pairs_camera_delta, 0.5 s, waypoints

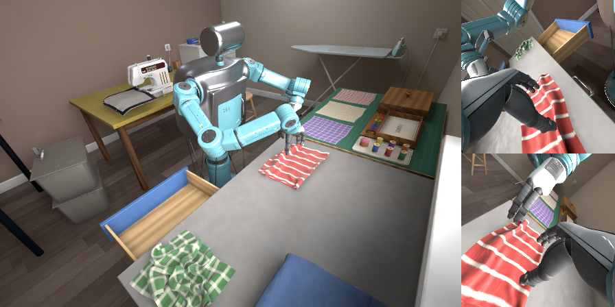R 274 -29 954, 8 80 59, 69 -47 55, 82, tips 15 -2 124, 21 95 126, 4 95 125. L 267 -109 1068, 6 82 57, 58 -49 65, 81, tips 15 1 124, 21 -95 125, 4 -95 125. Base. Camera 1461, -7 -81 -58

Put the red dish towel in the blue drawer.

R: position x=+71 y=+58 z=+40 rotation rx=+0.1 ry=-1.3 rz=-1.1 grip=-2 thumb thumb_x=+0 thumb_y=+1 thumb_z=+0 index index_x=+0 index_y=-1 index_z=-1 middle middle_x=+0 middle_y=-1 middle_z=+0 | L: position x=-11 y=+89 z=+6 rotation rx=+0.3 ry=+4.4 rz=+3.3 grip=-1 thumb thumb_x=+0 thumb_y=+0 thumb_z=+0 index index_x=+0 index_y=+0 index_z=+0 middle middle_x=+0 middle_y=+0 middle_z=+0 | base forward=+0 left=+0 turn_left=+0.0
